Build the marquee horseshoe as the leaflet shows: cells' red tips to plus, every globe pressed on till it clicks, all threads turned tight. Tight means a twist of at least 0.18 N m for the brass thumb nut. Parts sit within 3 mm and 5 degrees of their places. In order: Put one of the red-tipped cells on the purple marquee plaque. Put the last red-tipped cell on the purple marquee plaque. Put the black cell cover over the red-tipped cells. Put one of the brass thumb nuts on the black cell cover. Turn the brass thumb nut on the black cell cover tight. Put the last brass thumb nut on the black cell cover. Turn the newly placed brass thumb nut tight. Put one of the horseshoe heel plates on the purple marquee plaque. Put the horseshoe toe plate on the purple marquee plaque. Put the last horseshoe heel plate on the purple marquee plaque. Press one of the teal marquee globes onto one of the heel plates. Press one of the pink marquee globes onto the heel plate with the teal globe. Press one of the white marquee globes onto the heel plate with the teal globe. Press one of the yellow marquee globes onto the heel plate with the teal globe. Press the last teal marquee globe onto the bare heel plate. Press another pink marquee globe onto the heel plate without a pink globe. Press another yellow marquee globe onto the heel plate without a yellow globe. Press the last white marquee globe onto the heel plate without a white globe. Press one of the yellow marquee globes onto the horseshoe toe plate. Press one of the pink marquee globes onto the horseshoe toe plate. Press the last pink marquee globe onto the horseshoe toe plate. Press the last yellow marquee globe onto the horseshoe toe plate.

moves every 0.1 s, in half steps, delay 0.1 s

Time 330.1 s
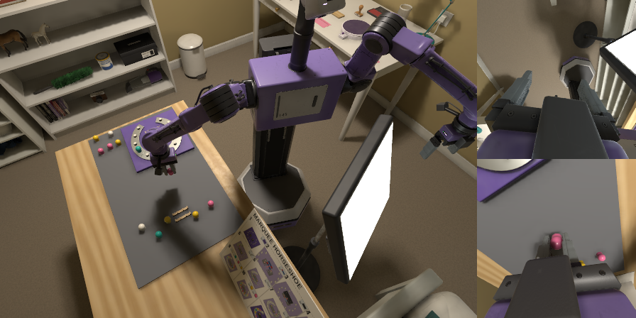C556 R421743404501600500597499523024e483634389 L666693385500600500402500481094e604614436

R407502605e394520524
R404500603e395524530
R404502603e398528536
R405500605e401530543
R407500605e404534549
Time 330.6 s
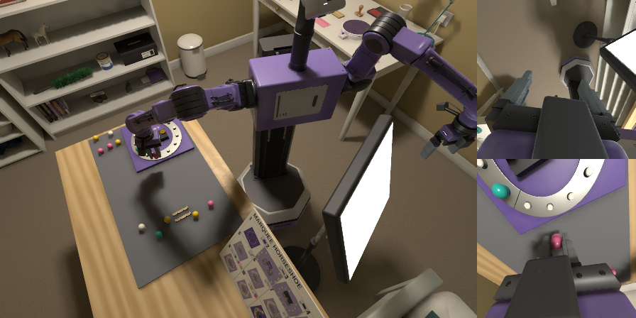C556 R401743425501600500597499523024e461638394 L666693385500600500402500481094e604614436

R407500605e407536555
R406500603e412540558
R406502603e415546564
R406504601
R410514599
